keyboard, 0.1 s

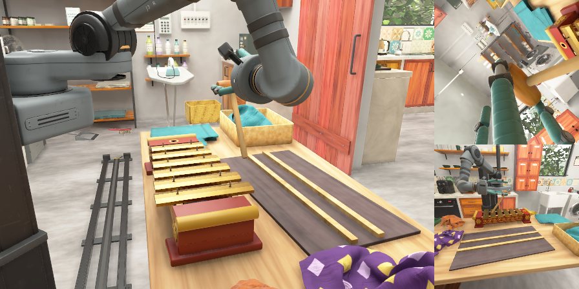R 35 113 874, -29 10 95, 3 100 -9, 86. Base. Camera 440, 0 32 95, 100 0 0

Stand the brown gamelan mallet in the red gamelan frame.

> a5 w5 i1 x13
